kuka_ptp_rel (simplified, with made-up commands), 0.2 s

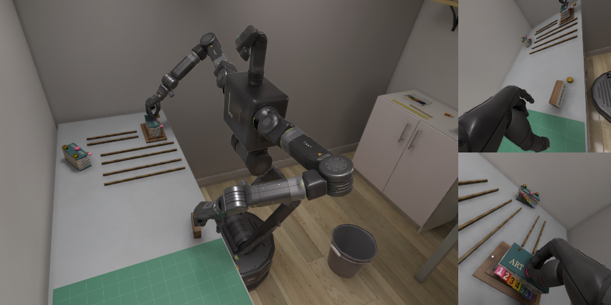R joints 26 105 -58 116 63 -22 38, 341 -477 926, 1 0 -100, 100 0 1, 0, tips 16 43 123, 25 50 125, 6 48 124, -10 42 56, -22 42 51. L joints 43 99 -58 118 114 -43 -43, 326 380 966, 0 0 -100, -64 77 0, 52, tips 15 -1 124, 15 -93 125, 6 -44 74, -9 -40 66, -21 -39 60. Torso joints 337. Base. Camera 566 1019 1811, -34 -72 -61, -92 39 6

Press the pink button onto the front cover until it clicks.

R: PTP_REL {A1 -0.17, A2 1.25, A3 1.37, A4 0.78, A5 2.52, A6 -0.56, A7 -1.53}
L: PTP_REL {A1 0.02, A2 0.21, A3 -0.18, A4 0.01, A5 0.32, A6 0.16, A7 -0.38}
L: GRIP(52.5)
